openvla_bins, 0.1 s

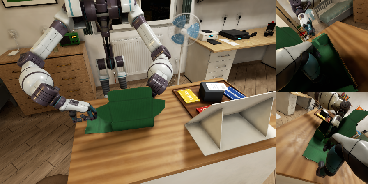R -280 159 837, 13 80 58, 99 -16 -1, 28, tips 24 25 133, 25 92 135, 8 54 93. L -16 145 871, 4 79 61, 97 -17 16, 61, tips 21 -3 154, 22 -113 154, 9 -54 93. Base. Camera 640, -5 -82 -57

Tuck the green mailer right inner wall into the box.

128 129 128 128 128 128 60 128 128 128 128 128 128 128 128 128 128 128 128 128 128 128 130 128 128 128 128 128 128 128 128 128 128 128 128
